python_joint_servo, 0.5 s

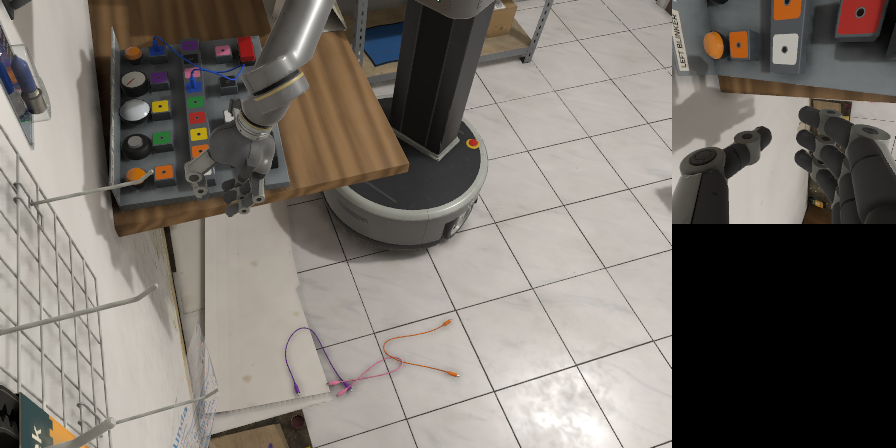R joints -7 65 20 45 -64 72 -131, 883 117 945, 36 -26 -90, -72 54 -44, 29, tips 0 -27 176, 30 25 178, 0 25 178, -30 26 178. Torso joints 753. Base. Camera 1261 702 1806, -45 -36 -82, -66 75 3
arm.servo_j([-0.123, 1.126, 0.353, 0.782, -1.124, 1.254, -2.292])
arm.gripper.move(0.029)
arm.move_thumb(0.000, -0.027, 0.176)
arm.move_index(0.030, 0.025, 0.178)
arm.move_middle(0.000, 0.025, 0.178)
arm.move_ring(-0.030, 0.026, 0.178)
torso.move(0.753)
base.move(0.000, 0.000, 0.000)

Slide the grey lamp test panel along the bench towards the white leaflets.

arm.servo_j([-0.107, 1.163, 0.346, 0.843, -1.119, 1.149, -2.215])
arm.gripper.move(0.030)
arm.move_thumb(0.000, -0.028, 0.176)
arm.move_middle(0.000, 0.026, 0.178)
